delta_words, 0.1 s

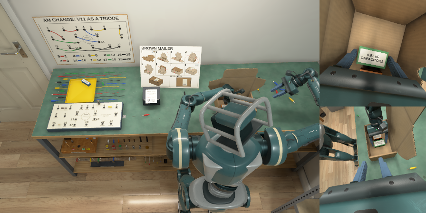R 654 1136 867, -67 74 -3, -3 1 100, 35. L 467 1342 908, 38 92 2, 3 1 -100, 88. Base. Camera 1360, -2 82 57, 100 2 0

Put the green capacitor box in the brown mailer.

R right 0 L left 1 down 1 tipaway 0 open 4 B500500500
